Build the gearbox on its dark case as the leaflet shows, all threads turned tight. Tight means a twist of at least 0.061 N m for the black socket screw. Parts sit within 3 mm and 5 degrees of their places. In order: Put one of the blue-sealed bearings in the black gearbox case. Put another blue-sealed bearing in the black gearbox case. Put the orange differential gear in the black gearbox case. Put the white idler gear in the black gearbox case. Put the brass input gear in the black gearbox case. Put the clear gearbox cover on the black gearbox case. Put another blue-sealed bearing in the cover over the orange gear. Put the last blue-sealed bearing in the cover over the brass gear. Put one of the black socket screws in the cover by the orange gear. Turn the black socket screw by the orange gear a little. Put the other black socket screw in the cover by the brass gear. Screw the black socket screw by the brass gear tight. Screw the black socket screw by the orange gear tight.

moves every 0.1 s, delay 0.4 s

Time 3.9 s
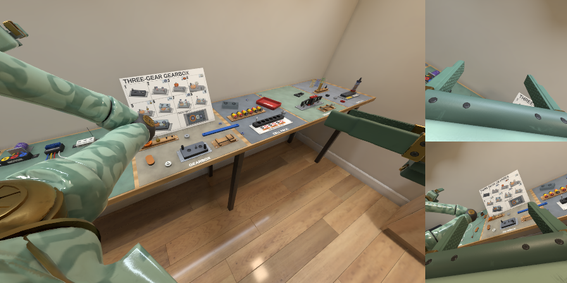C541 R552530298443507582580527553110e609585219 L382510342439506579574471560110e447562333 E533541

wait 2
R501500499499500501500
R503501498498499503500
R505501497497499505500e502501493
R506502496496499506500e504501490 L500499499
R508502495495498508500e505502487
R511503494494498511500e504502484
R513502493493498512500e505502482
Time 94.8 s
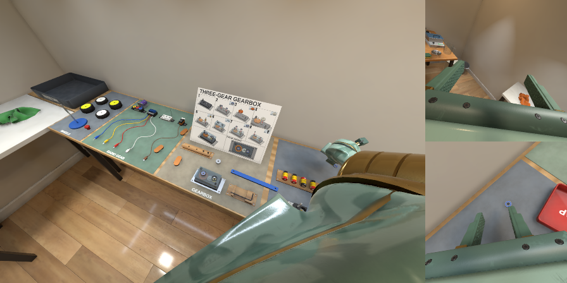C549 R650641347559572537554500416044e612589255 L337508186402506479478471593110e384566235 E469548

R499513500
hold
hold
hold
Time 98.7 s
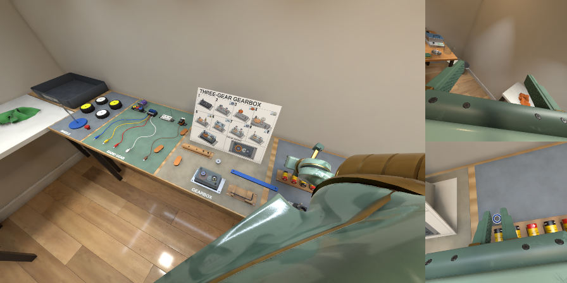C549 R591639339525571566594499465017e611586240 L337508186402506479478471593110e384566235 E469548

R443499492500482501500e496509514
R444499492500482501500e495511516
R443499491500481501500e493512519
R443499491500481500500
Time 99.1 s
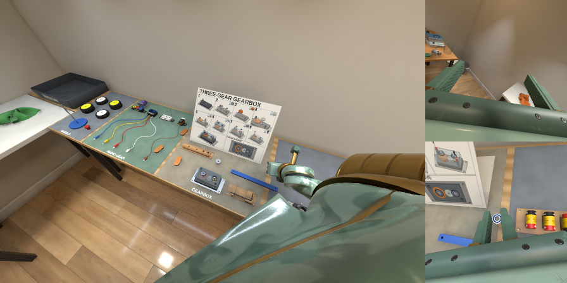C549 R567639336507571570600499490017e610589242 L337508186402506479478471593110e384566235 E469548

R443499491500482500500
R444499491500482501500
R443499490500481501500e482517523
R444500490499482501500e478517522
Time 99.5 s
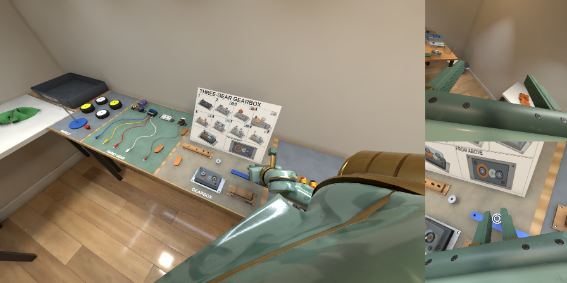C549 R543638332488571569599500517017e607594248 L337508186402506479478471593110e384566235 E469548

R447501490499483501500e477516522
R452504491500484501500e479513521
R469510494500489501500
R485514497
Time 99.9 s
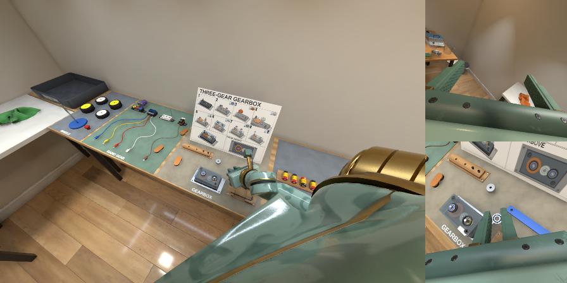C549 R519638329471571564591500542017e600601258 L337508186402506479478471593110e384566235 E469548

R496511499
hold
hold
hold
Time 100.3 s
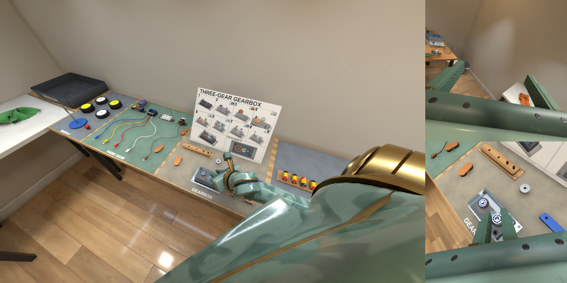C549 R503641326459571558582500558017e592607265 L337508186402507479478471593110e384566235 E469548

R501503501
R501506501
R501507501
R500506500
hold
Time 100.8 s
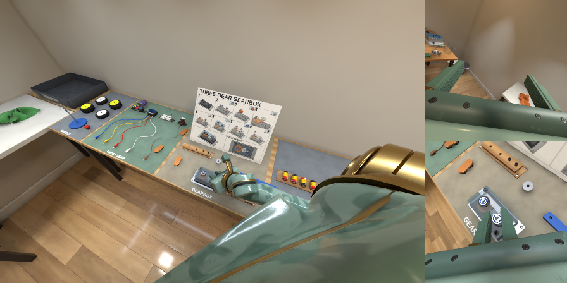C549 R502643326459571557582501558017e591607266 L337508186402506479478471593110e384566235 E469548

R500501500
hold
hold
R500503499
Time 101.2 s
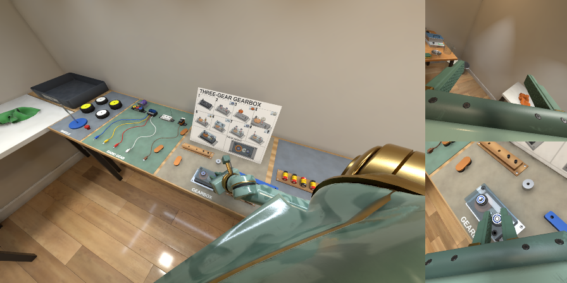C549 R502646326459571557582501558017e591607266 L337508186402506479478471593110e384566235 E469548

R500505499
R500505499
hold
hold
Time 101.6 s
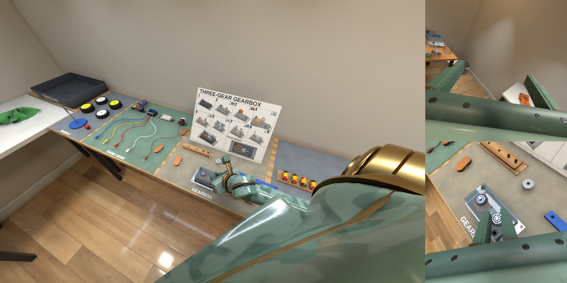C549 R502646326459571557582501558017e591607266 L337508186402506479478471593110e384566235 E469548

hold
R500502500500499500514
hold
hold
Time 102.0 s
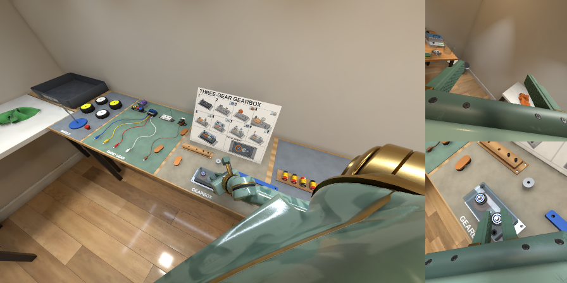C549 R502647326459571558582500558017e591607266 L337508186402506479478471593110e384566235 E469548

hold
R500498500
R500493500
R500487501499500499500
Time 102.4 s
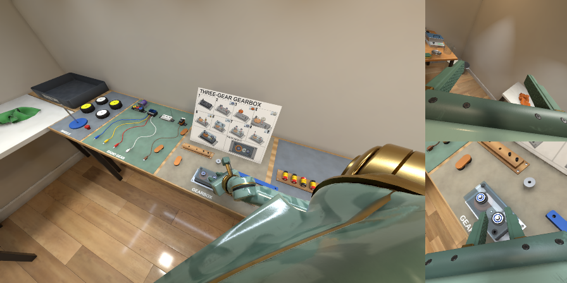C549 R502647326458571557581500558031e592607266 L337508186402507479478471593110e384566235 E469548

R498485508496499497500
R495487516493497495500
R491494525490496492500e478505534
R490499530488495490500e470504540
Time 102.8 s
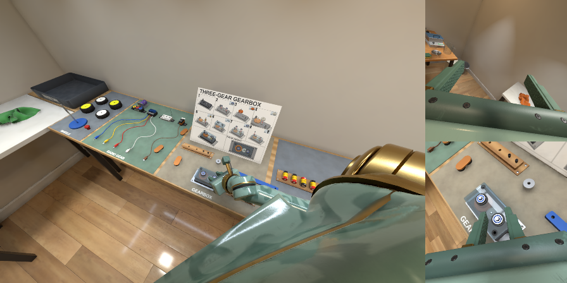C549 R502646326458571557581500558031e592607266 L337508186402506479478471593110e384566235 E469548

R489501532487494489500e467501544
R489502532486493489500e466497545
R490501532486493489500e463494543
R490500532487494488500
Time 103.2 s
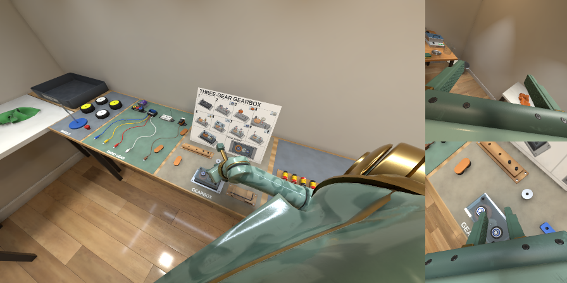C549 R500642334463580547579500561031e586608276 L337508186402506479478471593110e384566235 E469548

R490500531488494488500
R490500532489494488500
R491501532489494488500
R492502532489495487500
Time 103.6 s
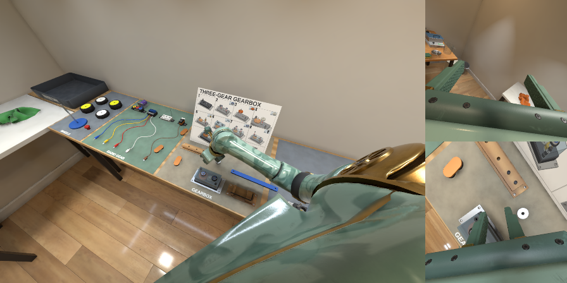C549 R496642348474593527573501569031e572607294 L337508186402506479478471593110e384566235 E469548

R493509526491496489500
R495516520494497492500
R498520510497498496500
R500519504
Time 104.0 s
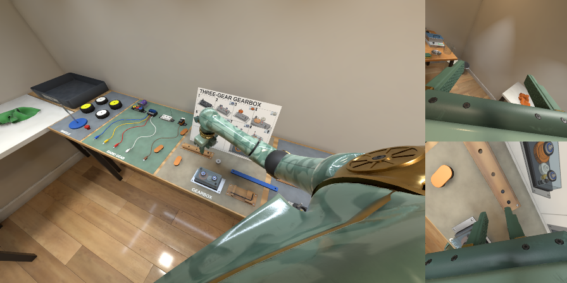C549 R491643362490599508567501575031e555600310 L337508186402506479478471593110e384566235 E469548

R501513500
hold
hold
hold
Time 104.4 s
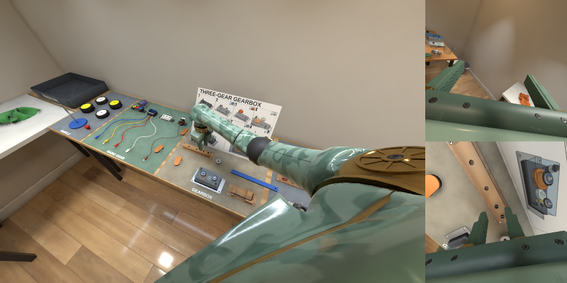C549 R490649369500600498563501577031e540592318 L337508186402507479478471593110e384566235 E469548

hold
hold
R501500499
hold
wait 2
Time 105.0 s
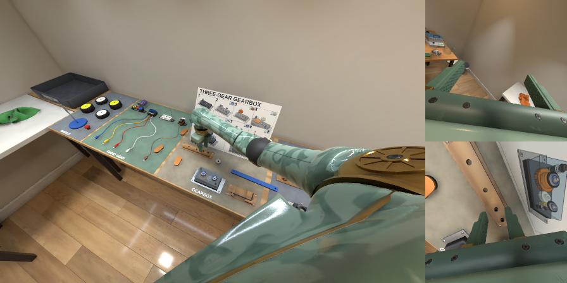C549 R490652369500600499564501577031e540592317 L337508186402506479478471593110e384566235 E469548

R500506500500500500487
R500512499
R500514499
R500510499
R500505500
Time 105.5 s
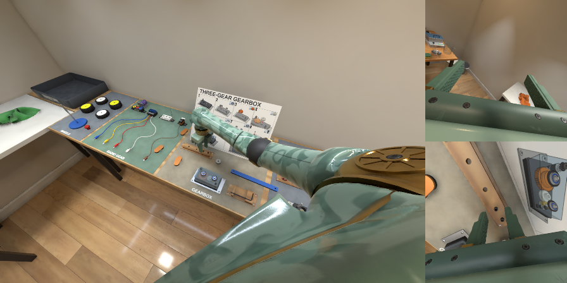C549 R490652369500600499564501577031e540592317 L337508186402506479478471593110e384566235 E469548

hold
hold
R500500499500500500482
hold
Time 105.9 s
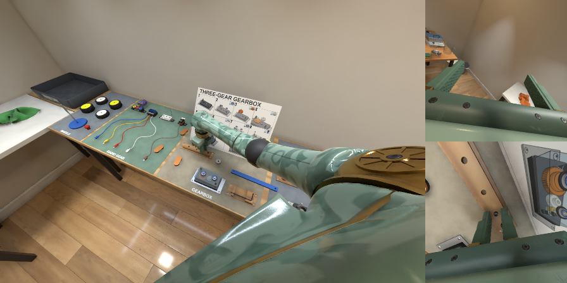C549 R490657369500600499564501577018e539592316 L337508186402506479478471593110e384566235 E469548

hold
hold
hold
hold
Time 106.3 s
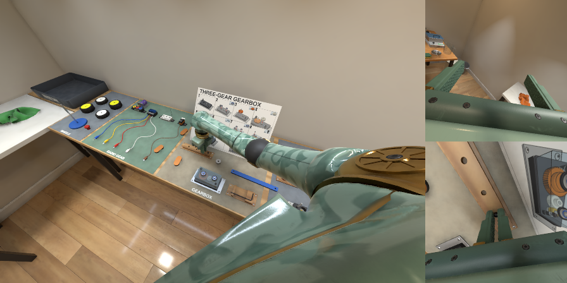C549 R490657369500600499564501577007e539592316 L337508186402506479478471593110e384566235 E469548

R501491500
R501482500
R500477500
R500475499
R500473495
R500473489500499500500e505504497
R500479481
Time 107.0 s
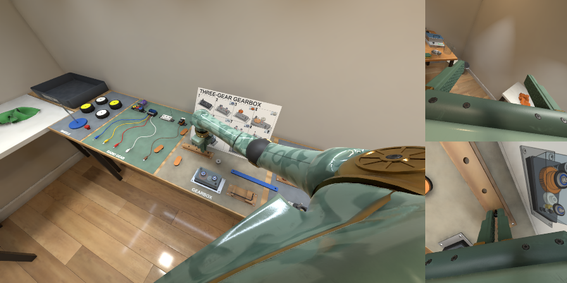C549 R490654369500600499564501577007e540592317 L337508186402506479478471593110e384566235 E469548

R499487474
R499494467499498499500
R499497462
R499498462499498500500
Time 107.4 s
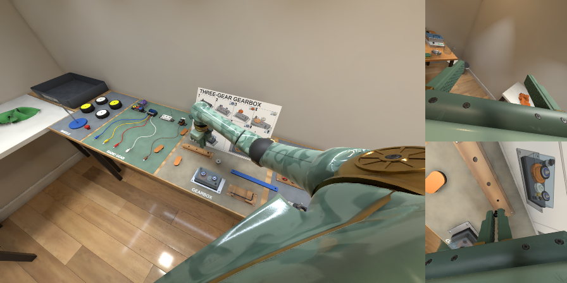C549 R490643366500600500563500577007e542593317 L337508186402506479478471593110e384566235 E469548

R498499464
R498501465499498500500
R499504468e506510487
R499510479
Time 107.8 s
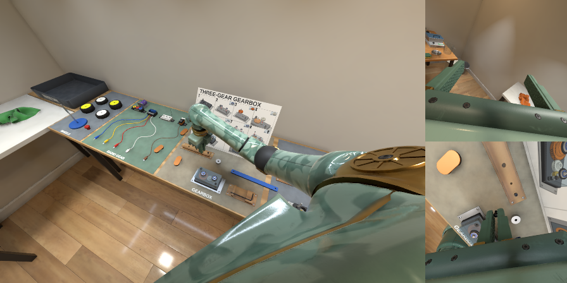C549 R489639354500600500562500579007e547598312 L337508186402506479478471593110e384566235 E469548

R499514490
R500510497
hold
hold
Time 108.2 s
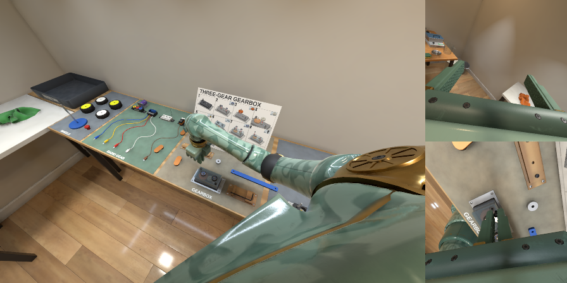C549 R488639339500600500560500580007e551602307 L337508186402506479478471593110e384566235 E469548

hold
R500504500
R501508501
R501509501
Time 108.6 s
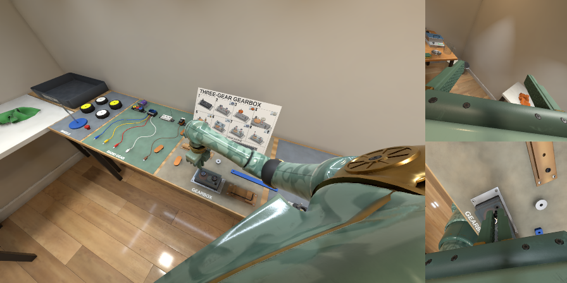C549 R488643337500600499560501580007e551604305 L337508186402506479478471593110e384566235 E469548

R501508500
R500508500
R500507500
hold
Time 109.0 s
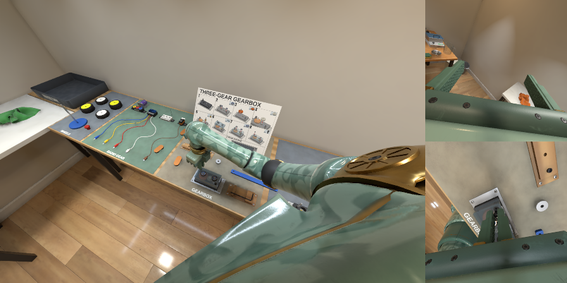C549 R488646337500600499560501580007e551604304 L337508186402506479478471593110e384566235 E469548

hold
hold
R501496499
R501489499
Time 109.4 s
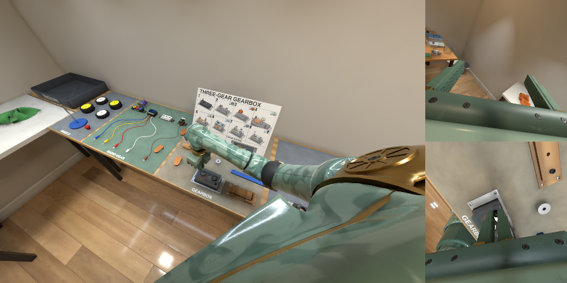C549 R488648338500600499560501580007e551605304 L337508186402506479478471593110e384566235 E469548

R500485500
R500486500
Re498500501
R500499500
R500502500
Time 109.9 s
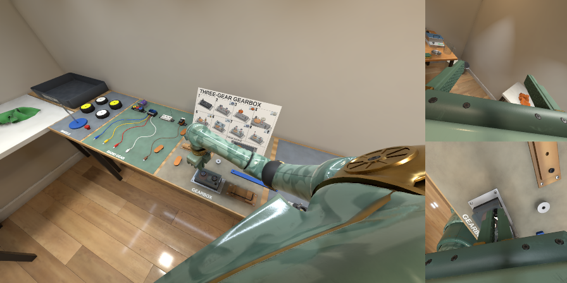C549 R488646337500600499560501580007e551605304 L337508186402506479478471593110e384566235 E469548

hold
hold
hold
R501504499
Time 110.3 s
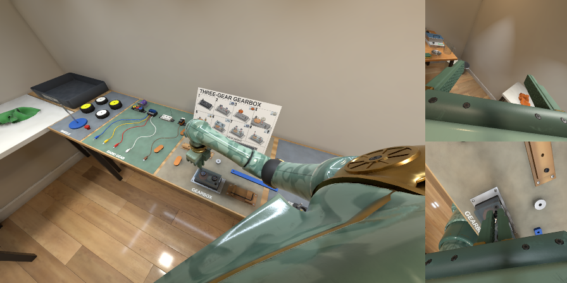C549 R488643337500600499560501580007e551604305 L337508186402506479478471593110e384566235 E469548

R501508499
R501509499
R501508500
R500508500
R500507500
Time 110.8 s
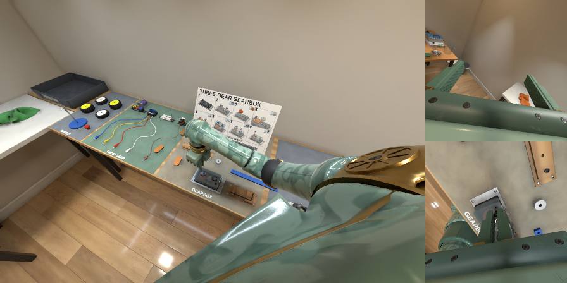C549 R488644337500600499560501580007e551604304 L337508186402506479478471593110e384566235 E469548

R500504499
hold
hold
R501496499
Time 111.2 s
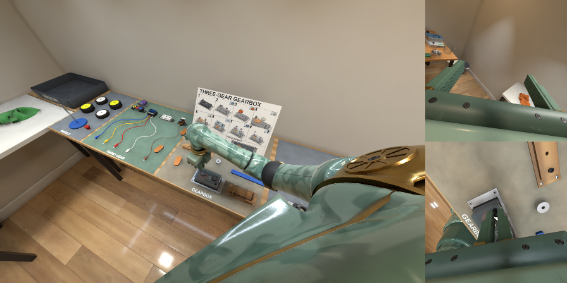C549 R488648337500600499560501580007e551605303 L337508186402506479478471593110e384566235 E469548

R501490500
R500485501
R500485500
R500493499
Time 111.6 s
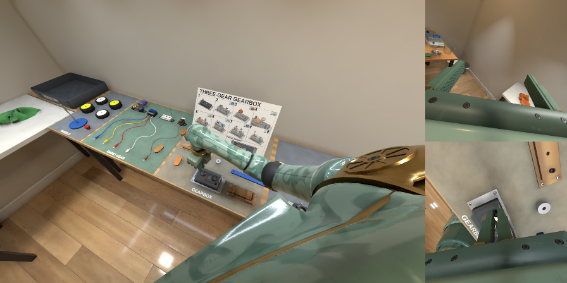C549 R488648337500600500560501580007e551605303 L337508186402506479478471593110e384566235 E469548

R500500500e498502497
hold
hold
hold
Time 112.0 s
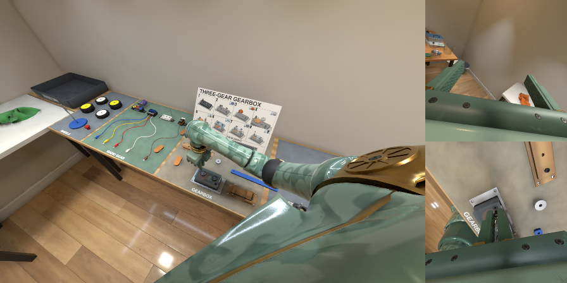C549 R488643337500600499560501580007e551604305 L337508186402506479478471593110e384566235 E469548

R500504500
R500508500
R500509500
R500508500
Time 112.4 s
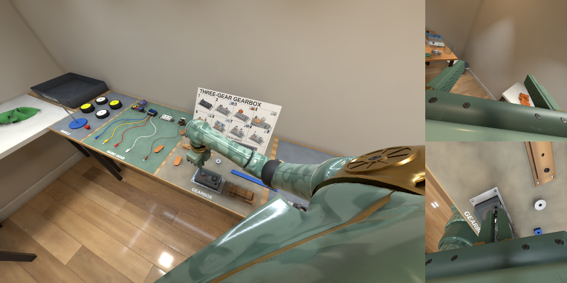C549 R488643337500600499560501580007e551604304 L337508186402506479478471593110e384566235 E469548

R500508500
R500507500
hold
hold
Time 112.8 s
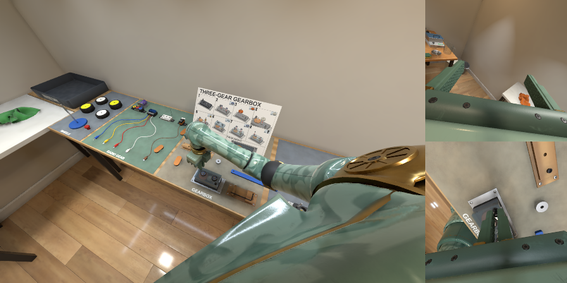C549 R488646337500600499560501580007e550605303 L337508186402506479478471593110e384566235 E469548

hold
R500496500
R500490500
R500485500
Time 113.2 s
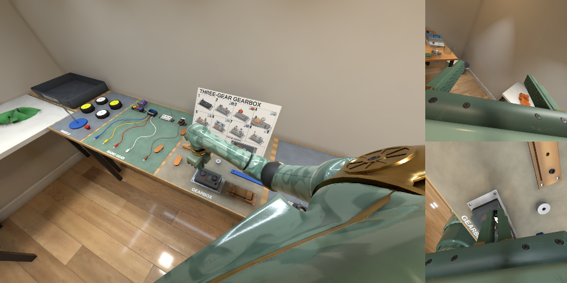C549 R488648338500600499560501580007e550605303 L337508186402506479478471593110e384566235 E469548

R500485500
R500492500
R500500500
hold
hold
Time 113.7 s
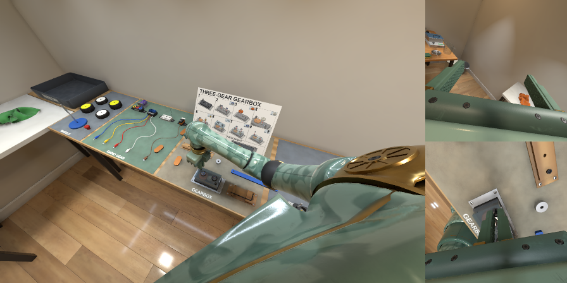C549 R488645337500600499560501580007e551604304 L337508186402506479478471593110e384566235 E469548

hold
R500504499
R500507498
R501509498
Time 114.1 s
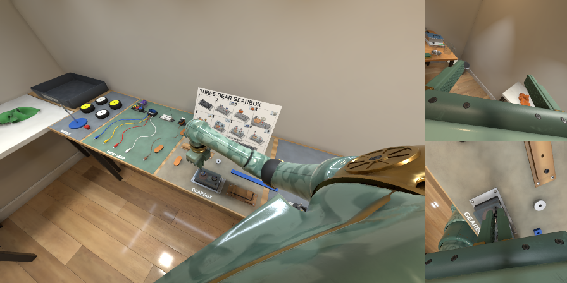C549 R488643338500600499560501580007e551604305 L337508186402506479478471593110e384566235 E469548

R501508499e499504494
R500508499
R500507499
R500504500
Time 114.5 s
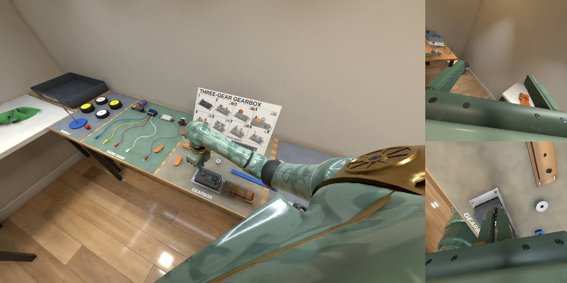C549 R488645337500600499560501580007e550604304 L337508186402506479478471593110e384566235 E469548

hold
hold
hold
R501500501
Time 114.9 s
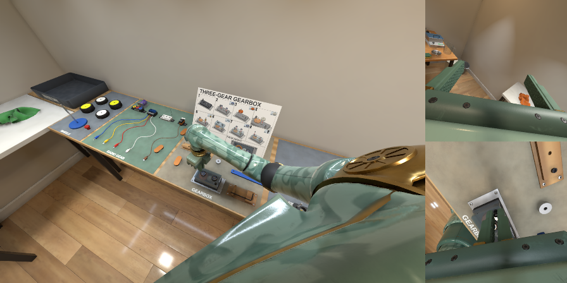C549 R488648337500600499560501580007e550606302 L337508186402507479478471593110e384566235 E469548

R501501501501500500510
R501501501501500500507
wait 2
R500499500
R500498500
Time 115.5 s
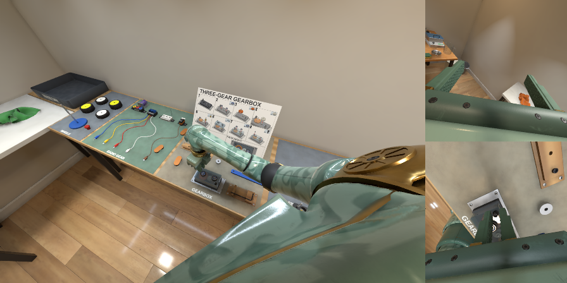C549 R488649337500600500560500580015e550606302 L337508186402507479478471593110e384566235 E469548

hold
R500499500500499500500
R500499500500498500486
R500499499500499500500
R501499501500505499500
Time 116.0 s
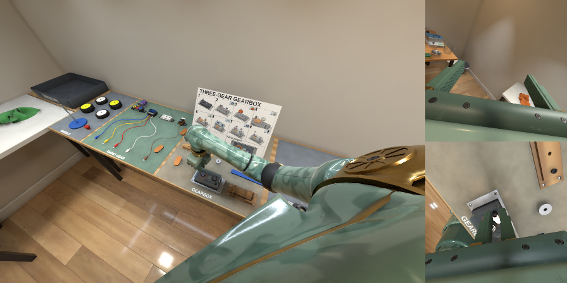C549 R488649337500600500560500580014e550606302 L337508186402506479478471593110e384566235 E469548

R502499501500521499500
R502499501500538500500e495504492
R502499501500546500500
R502499502500548499500
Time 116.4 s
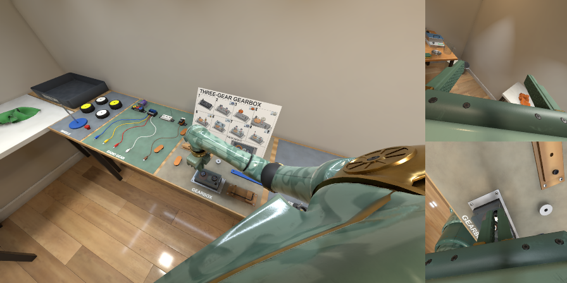C549 R488649337500600500558500581007e550606302 L337508186402507479478471593110e384566235 E469548

R502499502500548499500e490506489
R502499502500545499500
R502499502500529499500
hold
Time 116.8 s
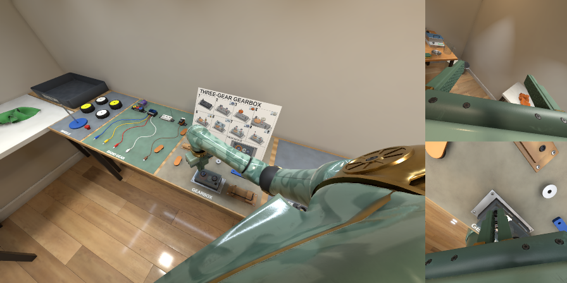C549 R488649337499600499588501547007e549607300 L337508186402507479478471593110e384566235 E469548

R502499502501502499500
hold
hold
R502497502
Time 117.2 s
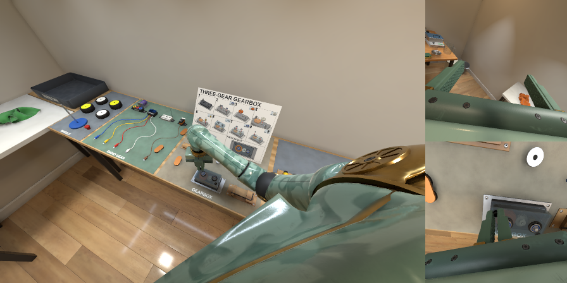C549 R488649337499600499600501491007e545609296 L337508186402507479478471593110e384566235 E469548

R502494502
hold
hold
hold
R502494502501500500510
